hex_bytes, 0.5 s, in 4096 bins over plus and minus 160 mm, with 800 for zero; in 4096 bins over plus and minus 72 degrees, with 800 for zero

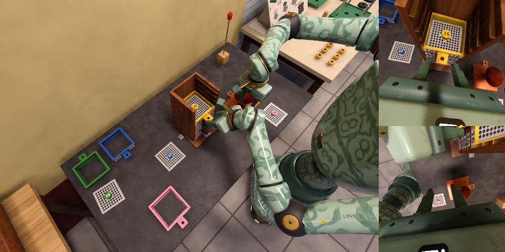R 223 653 456, 1 100 1, -69 0 72, 42. L 90 693 404, -46 75 47, 72 1 69, 50. Base. Camera 895, -1 88 47, 100 1 0

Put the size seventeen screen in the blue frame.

8008008008008008009D77C976A7DE8367E97BE8BA800800800
